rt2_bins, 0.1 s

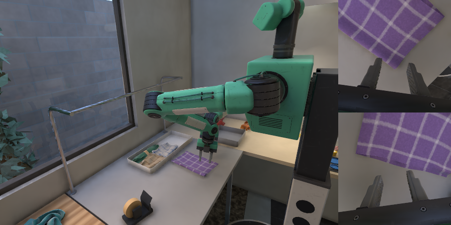R 411 -78 88, 9 5 -99, 93 36 11, 42. L 364 53 87, 9 4 -99, -93 -36 -10, 45. Base. Camera -39 913 730, 56 -75 -34, -81 -58 -5

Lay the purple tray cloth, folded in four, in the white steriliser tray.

0 122 131 124 129 130 115 147 129 131 124 126 131 114 151 128 128 128
